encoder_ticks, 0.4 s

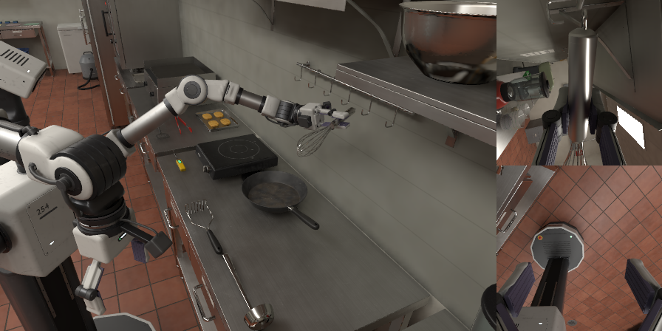R joints 157 0 72 0 -85 0, 564 -247 413, 0 0 -100, 0 -100 0, 96. L joints 135 28 60 102 -50 -44, 819 413 477, 88 -44 19, -24 -6 97, 18. Torso joints 685. Camera 884 -519 851, -31 81 -51, 93 36 1
3835,2048,2868,2048,1083,2048,96,3579,2363,2728,3209,1484,1546,18,685

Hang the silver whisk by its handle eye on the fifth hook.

3835,2048,2869,2048,1083,2048,96,3557,2361,2685,3197,1480,1579,0,685
